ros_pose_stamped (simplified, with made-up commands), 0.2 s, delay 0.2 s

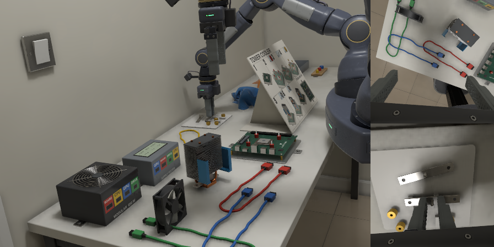R 581 -360 31, 0 0 -100, -25 -97 0, 16. L 443 302 343, 0 0 -100, 0 -100 0, 110. Base. Camera 320 1186 500, 22 -93 -31, -98 -20 -10
right_pose: {position: {x: 0.5807, y: -0.3599, z: 0.0312}, orientation: {x: -0.992, y: 0.126, z: 0.000, w: 0.001}}
right_gripper: {position: 0.0162}
left_pose: {position: {x: 0.4434, y: 0.3022, z: 0.3427}, orientation: {x: -1.000, y: 0.000, z: 0.001, w: 0.000}}
left_gripper: {position: 0.1100}
base: {forward: 0.0000, left: 0.0000, turn_left: 0.000}

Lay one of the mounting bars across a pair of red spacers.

right_pose: {position: {x: 0.5809, y: -0.3600, z: 0.0316}, orientation: {x: -0.992, y: 0.126, z: 0.000, w: 0.001}}
right_gripper: {position: 0.0002}
left_pose: {position: {x: 0.4436, y: 0.3021, z: 0.3427}, orientation: {x: -1.000, y: 0.000, z: 0.001, w: 0.000}}
base: {forward: -0.0001, left: 0.0001, turn_left: 0.000}
